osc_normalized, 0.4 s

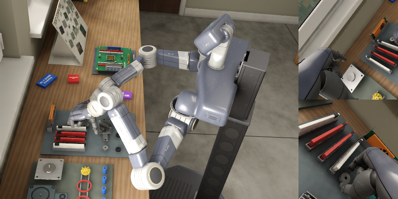R 536 193 23, 0 0 -100, 79 62 0, 9, tips 15 29 124, 15 62 126, 7 44 64, -9 41 57, -22 41 52. L 431 396 251, 1 0 -100, -100 0 -1, 72, tips 15 13 123, 15 -106 123, 6 -43 74, -10 -40 66, -21 -39 59. Base. Camera -51 1276 1293, 19 -73 -66, -93 -35 11

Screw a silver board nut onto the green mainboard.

[0.002, -0.003, 0.047, -0.001, 0.001, -0.007, 1.00, 0.000, 0.000, 0.000, 0.000, 0.000, 0.000, 0.000, 0.006, -0.004, -0.003, 0.016, -0.009, 0.000, 0.000, 0.000, 0.000, 0.000, 0.000, 0.000, 0.000, 0.000, -0.50, 0.000, 0.000, 0.000, 0.000, 0.000, 0.000, 0.000, 0.000, 0.000, 0.000, 0.000, 0.000, 0.000, 0.000, 0.000, 0.000, 0.000, 0.000]
